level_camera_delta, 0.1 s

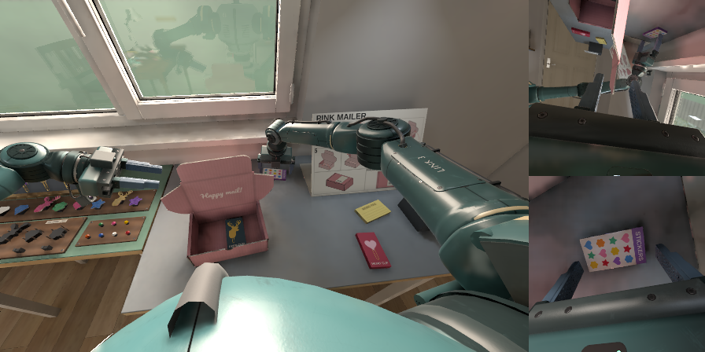R 46 520 556, 2 98 21, 100 0 -8, 110. L -265 319 318, 88 41 22, -23 -4 97, 40. Base. Head -15 45. Camera 559, 0 71 71, 100 0 0

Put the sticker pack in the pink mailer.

R498505504500502500500 L500500500 B500500500
